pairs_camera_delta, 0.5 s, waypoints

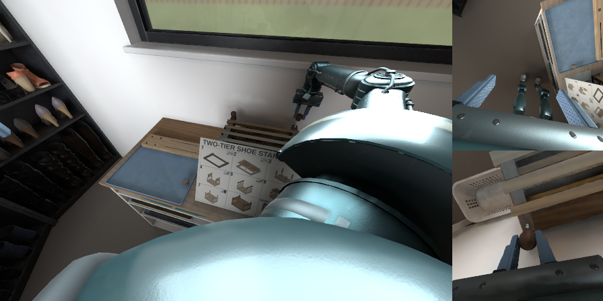R 360 -168 737, 0 68 73, -94 -25 22, 28. L -459 -9 249, 0 68 73, 74 -49 46, 110. Base. Head -42 47. Camera 671, 0 -68 -73

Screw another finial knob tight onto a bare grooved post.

R: position x=+0 y=+6 z=+6 rotation rx=+0.1 ry=-2.0 rz=-2.4 grip=-28 | L: position x=+0 y=+0 z=+0 | base forward=+0 left=+0 turn_left=+0.0 | head pan=+0.2 tilt=+0.0
